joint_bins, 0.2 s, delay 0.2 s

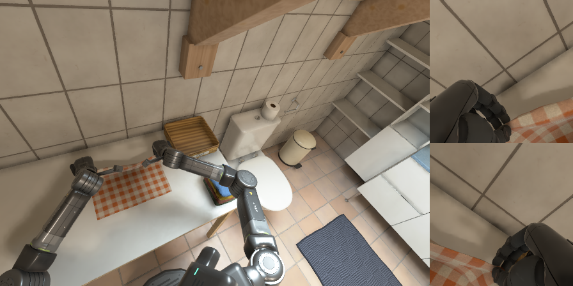R joints 78 30 -73 85 34 -69 60, 663 -135 109, 20 0 -98, 98 -5 20, 0, tips 16 44 122, 21 58 125, 4 57 124, -13 53 122, -28 56 109. L joints 72 28 -60 87 30 -76 53, 659 146 132, 21 1 -98, -98 -7 -21, 0, tips 16 -42 122, 20 -57 125, 4 -57 125, -12 -53 122, -28 -54 109. Torso joints 249. Base. Camera 109 90 994, 45 -46 -76, -48 -85 23

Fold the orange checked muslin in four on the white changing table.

124 131 127 134 124 127 132 0 128 128 128 128 128 128 128 128 128 128 128 128 128 128 128 123 131 126 136 125 128 133 0 128 128 128 128 128 128 128 128 128 128 128 128 128 128 128 128 128 128 128
